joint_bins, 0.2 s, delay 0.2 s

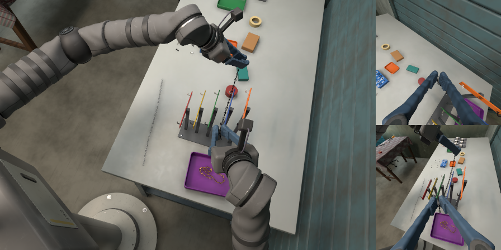R joints 46 42 -16 125 -140 110 -31, 527 -165 1131, 48 58 -66, 77 -63 0, 6. L joints 83 12 -63 72 -144 80 1, 754 -55 1134, 60 -42 -69, -54 -84 5, 5. Camera 243 -268 1781, 33 25 -91, 70 -71 6

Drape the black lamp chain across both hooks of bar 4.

128 128 128 128 128 128 128 0 128 128 128 127 129 129 127 0
